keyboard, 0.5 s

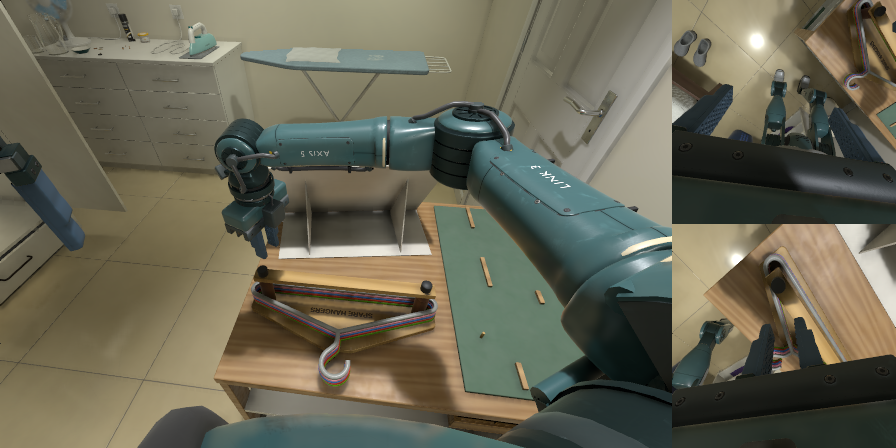R -130 426 394, 1 100 1, 48 -1 88, 25. L -294 195 170, 0 100 0, 91 0 41, 110. Base. Head -24 43. Camera 641, 0 68 73, 100 0 0

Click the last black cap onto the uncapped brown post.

R> d11 r15 s6 z46
